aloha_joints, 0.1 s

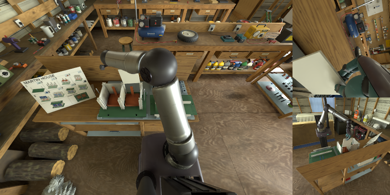R joints -36 36 8 76 -58 64 55, 585 266 323, 6 -49 -87, 100 3 5, 0, tips 15 40 124, 25 54 125, 7 55 126, -10 41 59, -19 37 58. Torso joints 795. Base. Head 0 56. Camera 14 156 808, 56 0 -83, 0 -100 0
[-0.630, 0.624, 0.136, 1.327, -1.006, 1.122, 0.968, 0.00, 0.015, 0.040, 0.124, 0.025, 0.054, 0.125, 0.007, 0.055, 0.126, -0.010, 0.041, 0.059, -0.019, 0.037, 0.058, 0.795, 0.000, 0.000, 0.000, 0.000, 0.977]

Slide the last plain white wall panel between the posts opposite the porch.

[-0.636, 0.634, 0.135, 1.322, -1.008, 1.121, 0.976, 0.00, 0.019, 0.067, 0.111, 0.021, 0.042, 0.119, 0.005, 0.041, 0.119, -0.010, 0.040, 0.059, -0.019, 0.037, 0.058, 0.795, 0.000, 0.000, 0.000, 0.000, 0.977]
